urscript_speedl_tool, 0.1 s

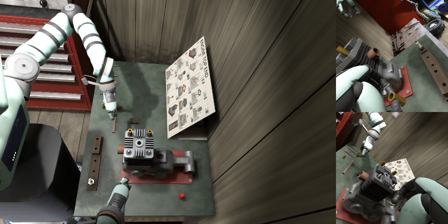R -39 715 147, 7 98 20, 34 -21 92, 14, tips 14 20 91, 14 58 92, 6 36 62. L -119 853 486, 2 100 -4, -38 5 92, 4, tips 15 -26 90, 15 -48 92, 6 -38 52. Base. Camera 1797, 11 85 52, 99 -13 0

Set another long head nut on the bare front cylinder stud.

speedl(in_tool([0.000, 0.000, 0.000, 0.00, 0.00, 0.00]), a=5) # right
rq_move(211) # right
set_thumb([0.000, 0.000, 0.000]) # right
set_index([0.000, 0.000, 0.000]) # right
set_middle([0.000, 0.000, 0.000]) # right
speedl(in_tool([0.002, -0.116, -0.219, 0.02, -0.06, -0.60]), a=5) # left
rq_move(255) # left
set_thumb([0.000, 0.000, 0.000]) # left
set_index([0.000, 0.000, 0.000]) # left
set_middle([0.000, 0.000, 0.000]) # left
set_base([0.000, 0.000, 0.00])
